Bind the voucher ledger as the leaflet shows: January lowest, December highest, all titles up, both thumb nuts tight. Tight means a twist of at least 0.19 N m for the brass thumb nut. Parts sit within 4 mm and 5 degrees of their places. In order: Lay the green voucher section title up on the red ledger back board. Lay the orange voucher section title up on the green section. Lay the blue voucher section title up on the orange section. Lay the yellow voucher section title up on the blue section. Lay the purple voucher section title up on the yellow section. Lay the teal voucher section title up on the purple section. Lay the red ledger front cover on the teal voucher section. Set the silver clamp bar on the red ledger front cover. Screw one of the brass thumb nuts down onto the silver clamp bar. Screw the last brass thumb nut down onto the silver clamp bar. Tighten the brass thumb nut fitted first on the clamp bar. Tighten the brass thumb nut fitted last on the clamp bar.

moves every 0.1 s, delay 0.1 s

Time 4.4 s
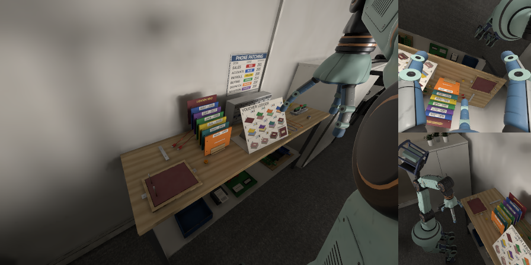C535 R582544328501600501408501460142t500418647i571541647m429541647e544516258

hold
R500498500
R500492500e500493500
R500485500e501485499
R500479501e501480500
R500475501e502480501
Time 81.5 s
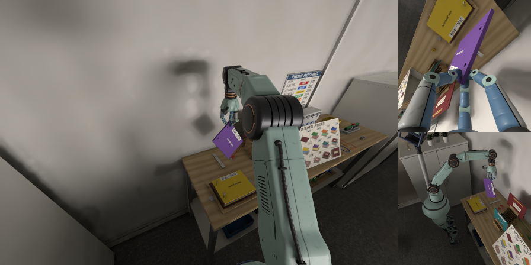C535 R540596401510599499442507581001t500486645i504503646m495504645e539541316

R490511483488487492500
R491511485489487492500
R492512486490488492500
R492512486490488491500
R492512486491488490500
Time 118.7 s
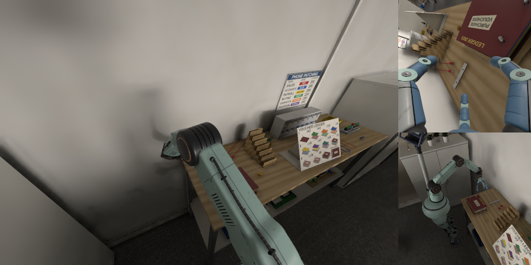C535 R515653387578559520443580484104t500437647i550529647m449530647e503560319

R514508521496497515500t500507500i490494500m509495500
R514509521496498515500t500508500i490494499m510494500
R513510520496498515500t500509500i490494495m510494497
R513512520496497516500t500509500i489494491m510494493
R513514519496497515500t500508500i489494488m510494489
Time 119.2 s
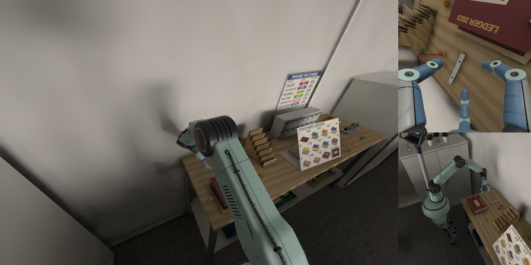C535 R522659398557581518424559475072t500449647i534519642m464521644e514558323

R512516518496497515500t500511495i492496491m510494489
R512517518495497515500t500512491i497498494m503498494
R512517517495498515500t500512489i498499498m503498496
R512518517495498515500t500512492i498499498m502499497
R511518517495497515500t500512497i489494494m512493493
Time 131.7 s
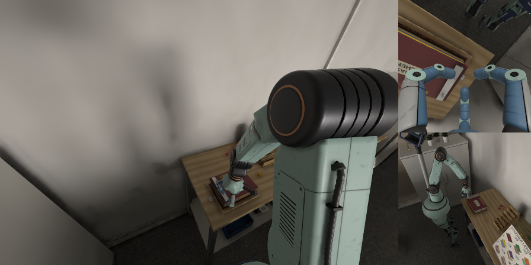C535 R536656333493600497409492459038t500473633i523514632m477513632e542522288

B500487500
B500484500
B500481500
B500479500
B500477500
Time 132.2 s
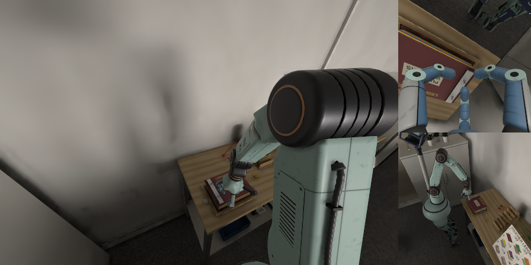C535 R536657333493600497409492459038t500473633i523514632m477513632e541522288

B500475500
B500473500
B500471500
B500468499
B500467499
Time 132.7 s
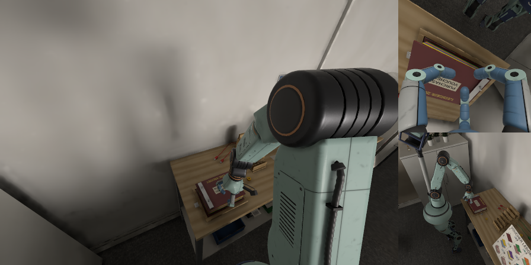C535 R536657333493600497409492459038t500473633i523514632m477513632e542522288

B500466500
B500465500
B500464500
B500463500
B500461500
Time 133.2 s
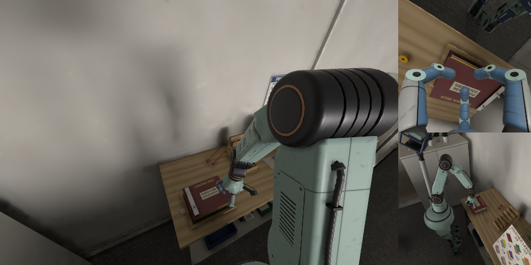C535 R536656333493600497409492459038t500473633i523514632m477513632e542522288

B500462500
B500461500
B500461500
B499461500
B499461500
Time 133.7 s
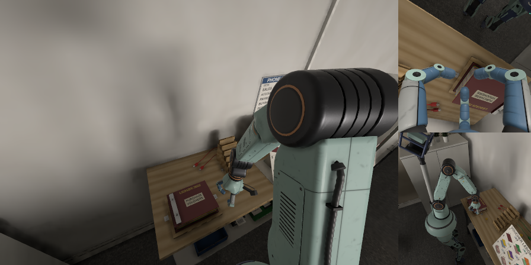C535 R536657333493600497409492459038t500473633i523514632m477513632e542522288

B500462499
B500463499
B500464500
B500463500
B500464500
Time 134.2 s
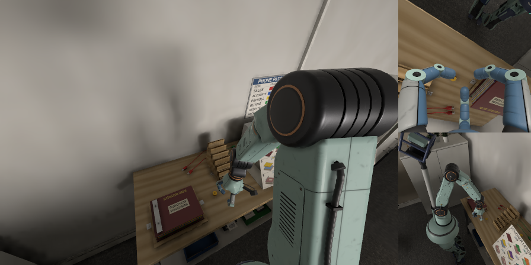C535 R536656334493600497409492459038t500473633i523514632m477513632e542522288

B500467500
B500468500
B500470500
B500471500
B500474500
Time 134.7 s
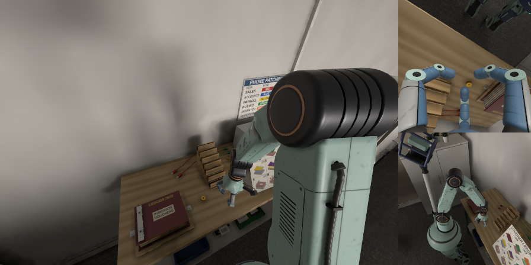C535 R536657333493600497409492459038t500473633i523514632m477513632e541522288

B500475500
B500478500
B500481500
B500483500
B500485500
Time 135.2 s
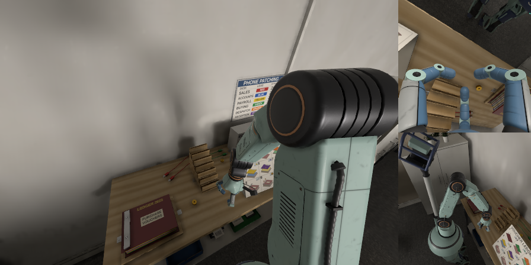C535 R536657333493600497409492459038t500473633i523514632m477513632e542522288

B500488499
B500490499
B500493500
B500496501
hold
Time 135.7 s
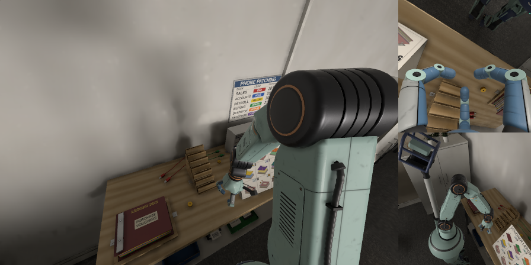C535 R535657333493600497409492459038t500473633i523514632m477513632e541522288

hold
hold
hold
hold
Rt500497503i503501503m497502503
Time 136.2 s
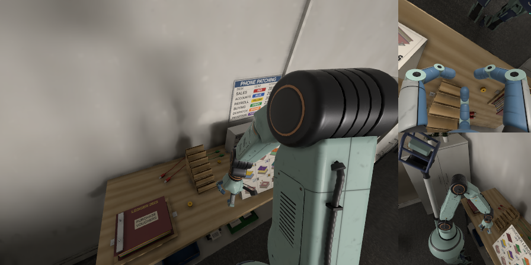C535 R536657333493600497409492459038t500473633i523514632m477513632e541522288

Rt500486510i514508511m486508511
Rt500467515i531518516m469518516
Rt500456511i541524511m459523511
Rt500461504i530517504m470517504
Rt500476499i519511498m481511498
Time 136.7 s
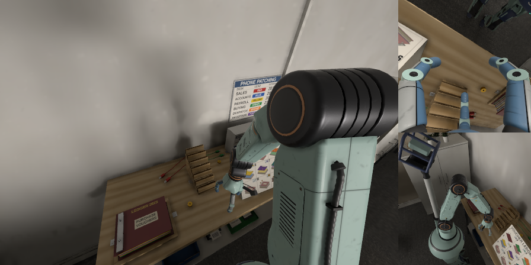C535 R536657333493600497409492459128t500428648i563536649m437536649e542522288

Rt500490498
hold
Rt500500499i500500499m499500499
R500491503500499500500t500514500i490494500m510494500
R500478508500498499500t500513500
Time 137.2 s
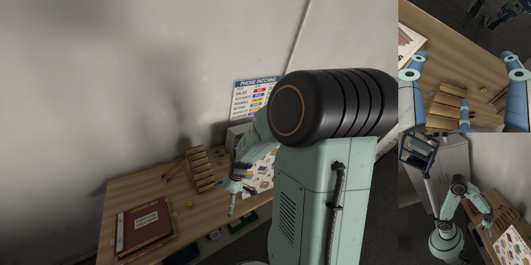C535 R536655334493600497409492459139t500422647i567539647m433539647e542521287

R500466512501496499500t500511500i491495500m510495500
R500457514501495499500t500506499i491495499m509495499
R500452516500495499500t500505500i491495500m509495500
R500451518500495499500t500505500i491495500m510494500
R500452518500495499500t500506500i490494500m510494500
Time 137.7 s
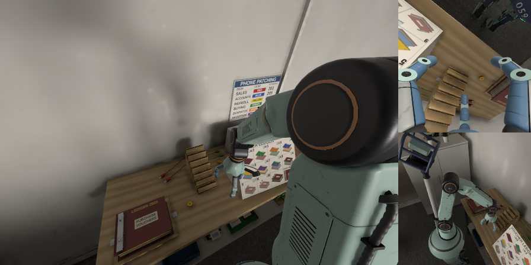C535 R536632342495600498413495451106t500436647i552530647m449530647e542517275

R500451518501495499500t500507500i490494500m510494500
R500457523501495499500t500508500i490494500m510494500
R500463532500495499500t500508500i490494500m510494500
R501476542500495499500t500508500i490494500m510494500
R501488550500494499500t500508500i490494500m511494500
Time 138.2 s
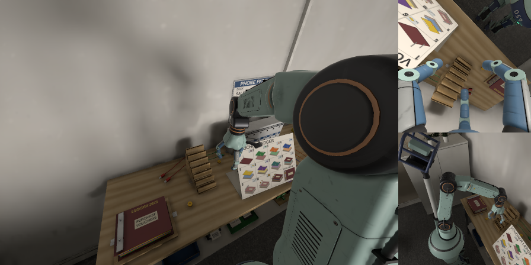C535 R536610357498600499418497443075t500448647i537521647m463521647e542518277

R501498552500494499500t500510500i489494500m511494500
R501501552501495499500t500512500i489494500m510494500
R501502553501495500500t500512500i495497500m505497500
R501503553501495500500t500512500i496497500m504498500
R501509549501495500500t500506500
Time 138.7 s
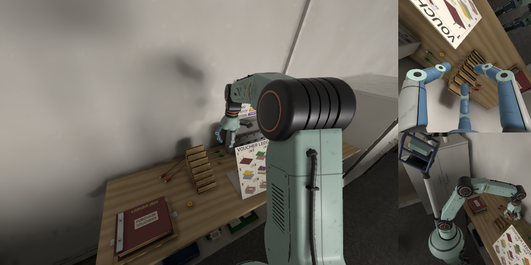C535 R536609386499600498424498435046t500465647i525515647m475514647e541530303

R501518544502495500500t500508497i486492495m513492495
R500528535502496500500t500505500i499500500m501500500
R500537524501496500500t500510497i489494495m510494495
R500541515501496500500t500517494i483490490m517490490
R501543511501496500500t500499501i505503502m495503502
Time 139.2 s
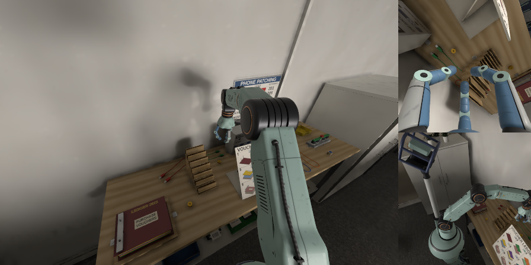C535 R537624403499600499430499429017t500479643i512507642m488507642e541544319

R500543510501496500500
R500542510501496500500
R500541510501496500500
R500542510501495500500
R500542510501495500500
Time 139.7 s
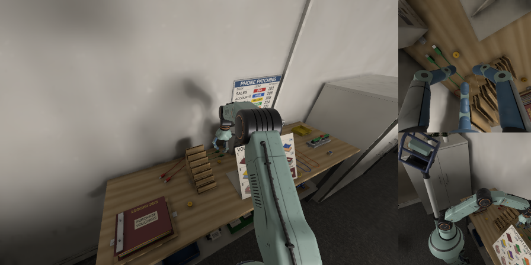C535 R537648408499600499436499423037t500473647i523513647m477513647e541555328

R501543510501496500500
R501542510501496500500
R500542510501496500500
R500536509501497500500
R500527507500497500500
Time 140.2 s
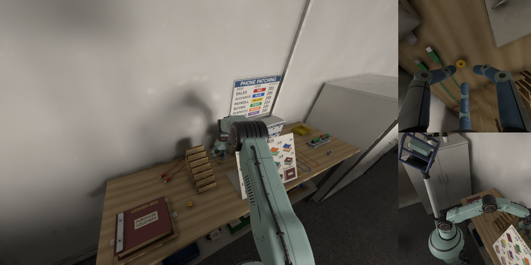C535 R537671414500600500442500418038t500473647i523513647m477513647e541570336

R500517504
R500508502
hold
R500500500
hold
hold
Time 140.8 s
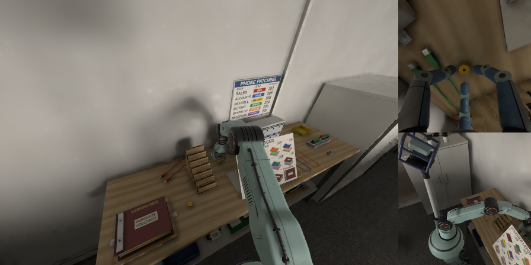C535 R537675415500600500444500417038t500473647i523513647m477513647e541574338

R500507500501500499500
R500515500
R500516500
R500514500
R500508500
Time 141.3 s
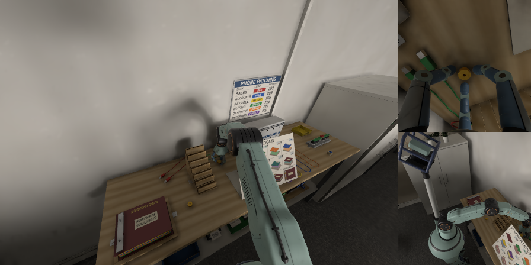C535 R537682415500600500444501417038t500473647i523513647m477513647e540578339

hold
hold
hold
Rt500512500i490494500m510494500
R500501500t500503499i495497498m505497498
Rt500503500i496498500m504498500
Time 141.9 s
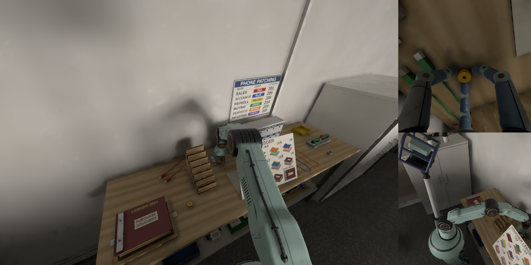C535 R537682415500600501444501417025t500480647i518510647m482510647e540578340

Rt500501499i498499499m502499499
Rt500507499i493496498m507496498
Rt500511496i487493494m512493494
Rt500512495i485491492m515491492
hold
Ri487492493m513492493
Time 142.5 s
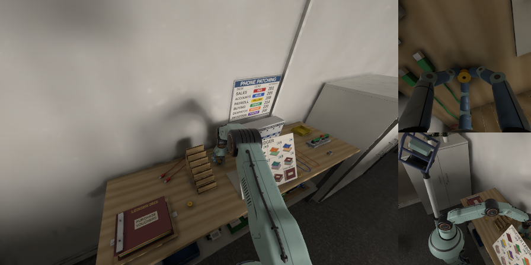C535 R537682415500600501444501417019t500481646i515509646m485509645e540578340

hold
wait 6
R500493500500499500500
R500481500500498500500
R500467500500495500500
R500455500500492500500
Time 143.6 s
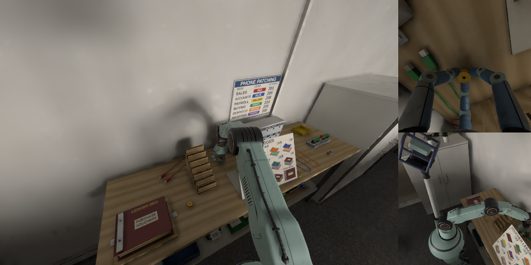C535 R537675415500600501447501415019t500481646i515509646m485509645e540573338

R500448501500490500500
R501448501499489500500i488491493
R498448499499489500500
R494449495500489500500
R485456487500489500500
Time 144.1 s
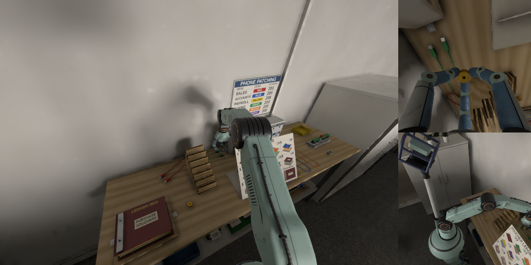C535 R536646415500600501465501406019t500481646i515508646m485509645e540560331

R473470477499489500500
R464482471499489500500
R460489468500489500500
R460492467500489500500
R461493467499489500500
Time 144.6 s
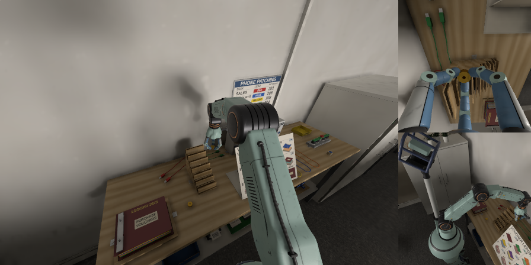C535 R517636399501600501486501401019t500481646i515508646m485509645e532544318

R460493467499489500500
R460493467499489500500
R460493467499489501500m511492494
R460493467500490501500
R460493468500490500500
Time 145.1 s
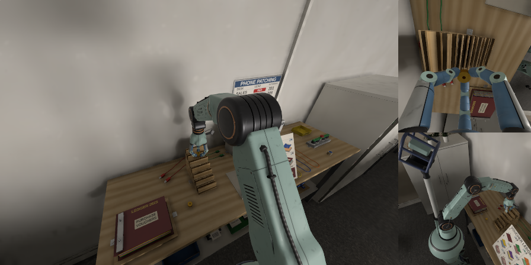C535 R495632380500600501507501400019t500481646i515508646m485509645e524535306

R461494468499489500500
R461495467499489500500
R461498467499489501500
R463501469500490501500
R465506471500491500500
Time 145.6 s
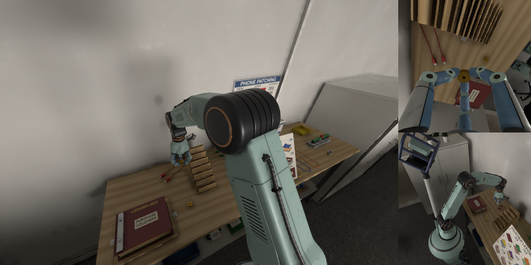C535 R473631362500600501527501404019t500481646i515508646m485509645e517531297

R467510473499491500500
R467513473499491501500
R468513473500491501500
R469513474500491500500
R469513474500491500500
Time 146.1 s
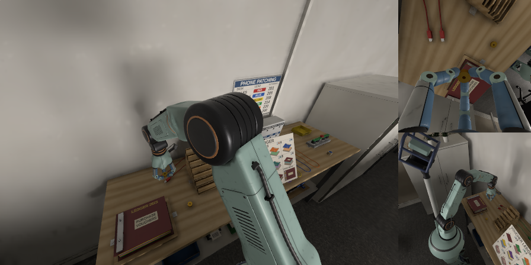C535 R455637347500600501543501410019t500481646i515508646m485509645e508533293

R467513473500491501500
R468513473499491501500
R469513474499491500500
R469513474500491500500
R467513473500491501500
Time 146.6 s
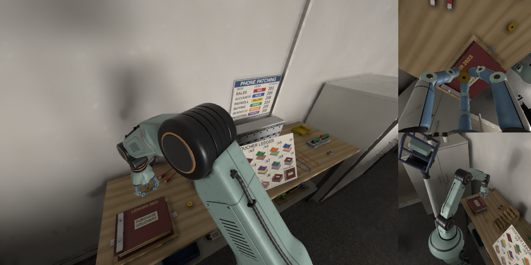C535 R438644333500600501558501419019t500481646i515508646m485509645e498537290

R467514473500491501500
R469513474500491501500
R469513473500491500500
R468513473500491500500
R471512476500492501500t500512494i489491493
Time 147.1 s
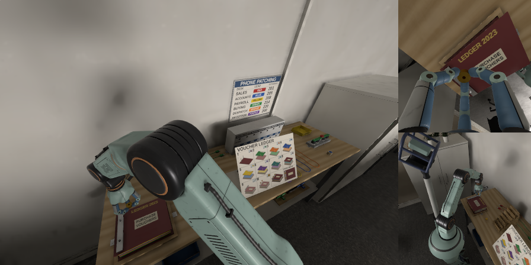C535 R420652317500600501572501430019t500481646i515508646m485509645e486545285

R478509482500494501500
R486506488500496501500
R494503495
R499501499499499500500
R500500500
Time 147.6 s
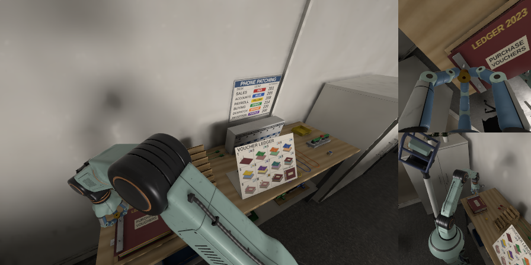C535 R413655312500600501576501435019t500482646i515508646m485509645e481548283

hold
hold
R500504500501500500500
R500508501
R500510501501500500500
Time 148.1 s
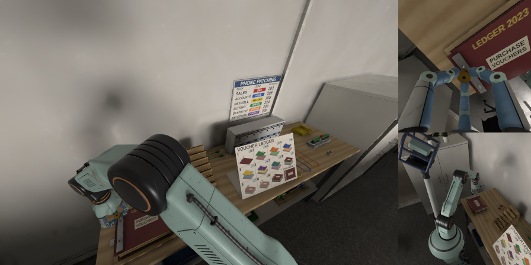C535 R413657312500600501576501435019t500482646i515508646m485509645e481549283

R500509501
R499505500
hold
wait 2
R501500500
R501501500
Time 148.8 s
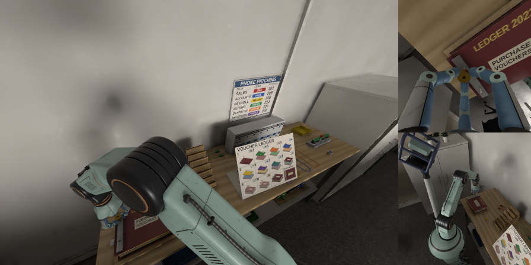C535 R412659312500600502576502435019t500482646i515508646m485509645e480550284

R501503500
R500504500
R500505500
R500505500
R500504500
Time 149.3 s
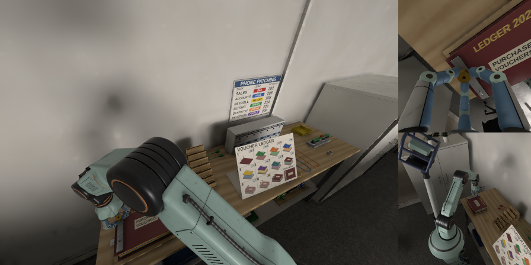C535 R413661312500600502576502435019t500482646i515508646m485509645e479551284

R500505501
R500504501
R500504500
R500503500
hold
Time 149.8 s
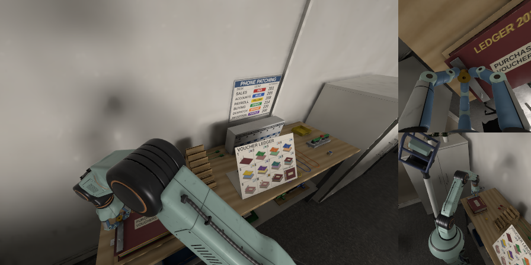C535 R413663312500600502576502435019t500481646i515508645m485509646e479552284

hold
R500500501500523500500
R500500501501546500500
R500500500501552501500
R501500500500553501500
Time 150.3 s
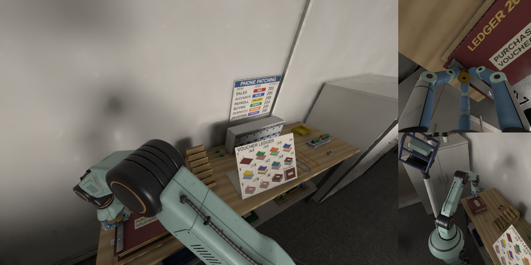C535 R412663312500600503542502409019t500482645i515508646m485509646e478552284

R501500501500555501500
R500500501500555501500
R501500500500554501500
R501500500500555501500
R501500500500554500500
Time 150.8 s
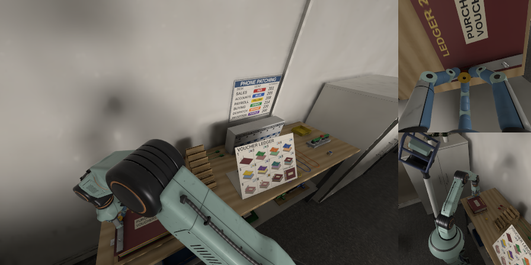C535 R412663312499600502444501417019t500482645i515508645m485510646e479552284

R501500500500554500500
R501500500501553501500
R501500500501554501500
R501500500500553501500
R501500500500553501500i488492494m511490494
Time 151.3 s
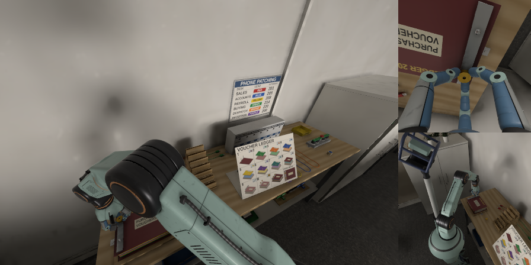C535 R412663312500600503400500505019t500482645i515509646m485510646e478552284

R501500500500553501500
R500500500500554501500
R500500500500553501500
R501500500500553501500
R501500500500553501500
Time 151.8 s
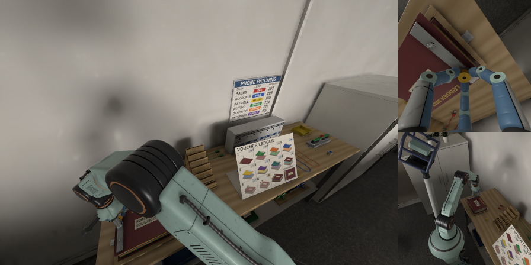C535 R412663312500600502453498588019t500482645i515509646m485509646e478552284

R500501500501553501500
R500501500501554501500
R500500500500554501500
R500500500500554501500
R500501500501554501500
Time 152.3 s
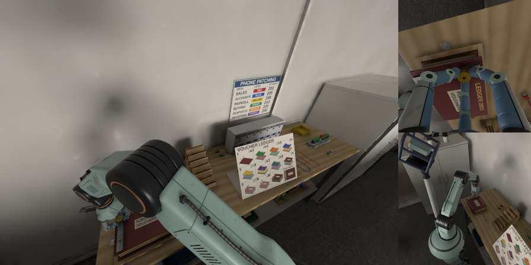C535 R412664312500600502550498586019t500482645i515509646m485509646e478552284

R501500500501553501500
R501500500500554501500
R500501501500554501500
R500501500501550501500
R500500500501531501500
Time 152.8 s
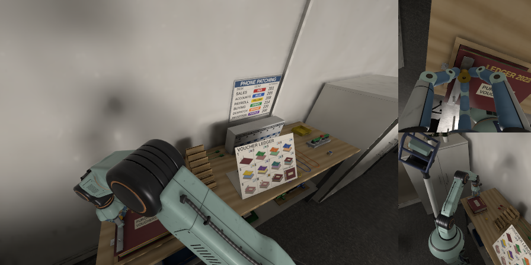C535 R413664312500600502600500503019t500482645i515509646m485509646e478552284

R500500501500510500500
hold
hold
R500500501500499500500t500509496i492494495m509493495
R500500501500497500500t500503499i497498499m503498499
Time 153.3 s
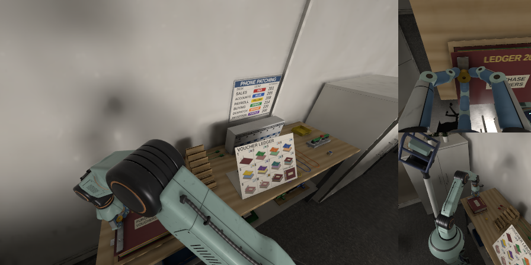C535 R413664312500600502599500485019t500481645i515509646m485509646e478552284

R500499501499492500500t500499500i501501500m499501500
R499498500498485500500t500497500i503501500m498502500
R499498500498470500500t500495500i505502500m496503500
R500499500499454500500t500494500i507503500m494504500
R500500500500447500500t500497500m495503500
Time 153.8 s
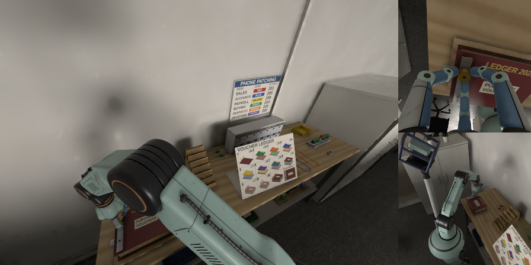C535 R412663312500600500595500531030t500476646i519511646m480512646e478552285

R500500500500446500500t500498500
R500500500499446500500m499500500
R500500500499446500500
R500500500500447501500
R500500500500446501500
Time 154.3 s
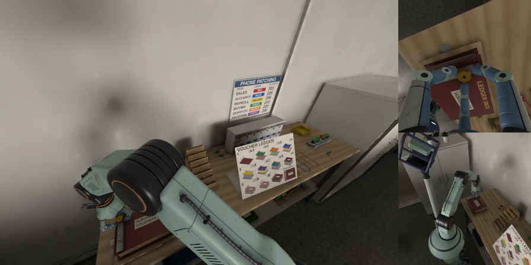C535 R412663312500600500522500597036t500474646i523513646m477513646e479552285

R500500500500447500500
R500500500499445500500
R500500500499445500500
R500500500500445500500
R500500500500445500500
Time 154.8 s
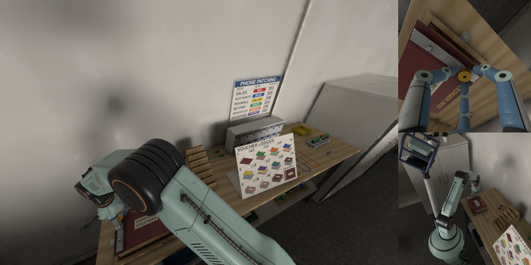C535 R412663312500600500428500569036t500474646i523513646m477513646e479552285

R500500499500446500500
R500500500500447500500
R500500500500446500500
R500500500500446500500
R500500500500445500500
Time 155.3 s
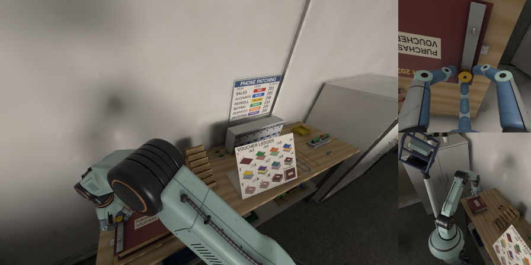C535 R412663312500600500404500473036t500474646i523513646m477513646e479552285

R500500500499447500500
R500500500499446500500
R500500500500446500500
R500500500500446500500
R500500500500445500500
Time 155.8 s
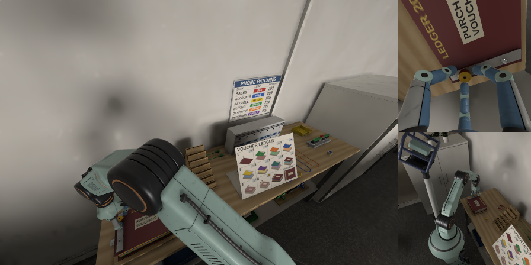C535 R412663312500600500473500404036t500474646i523513646m477513646e478552285

R500500500500446500500
R500500500500446500500
R500500500500446500500
R500500500500447501500
R500500500499450501500
